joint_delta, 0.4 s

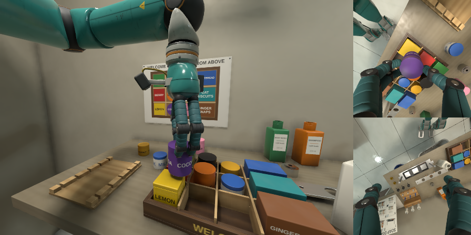R joints 137 70 -92 67 118 -115 -60, 476 -305 427, 0 0 -100, 0 100 0, 126, tips 0 -75 146, 12 74 147, -12 74 147. L joints 98 76 -75 129 -79 85 127, 359 201 135, 0 2 -100, 60 80 1, 41, tips 0 29 145, 12 -29 146, -12 -28 146. Torso joints 468. Base. Head 40 8. Camera 178 60 218, 76 64 -14, 64 -77 0

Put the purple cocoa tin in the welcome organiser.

R498499500499500501500500 L530421485491501492614485t500480494i500516496m500515496 B500500500
